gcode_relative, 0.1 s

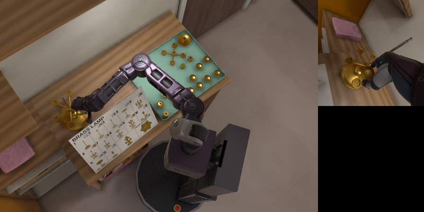R 573 -81 196, 0 0 -100, 100 0 0, 21, tips 14 16 104, 13 61 106, 5 38 53, -8 36 47, -19 35 42. Base. Camera 166 272 1688, 3 -32 -95, -96 -29 6

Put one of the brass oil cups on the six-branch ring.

G91 G1 X17.0 Y16.9 Z-1.0 A-0.1 B-0.1 C0.5 S6.0
